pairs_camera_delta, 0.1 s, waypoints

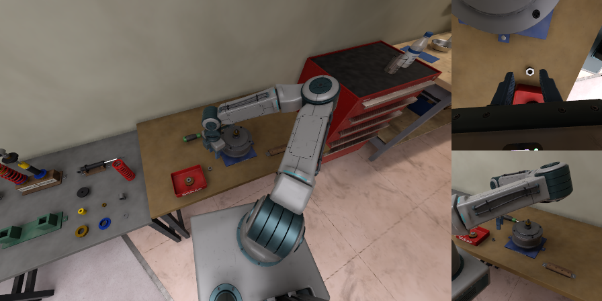R -53 12 826, -1 58 82, 60 65 -46, 38. Base. Head -12 55. Camera 797, 0 -57 -82

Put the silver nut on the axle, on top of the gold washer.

position x=-12 y=+24 z=+13 rotation rx=+0.3 ry=-0.1 rz=+0.4 | base forward=+0 left=+0 turn_left=+0.0 | head pan=+0.1 tilt=+0.0
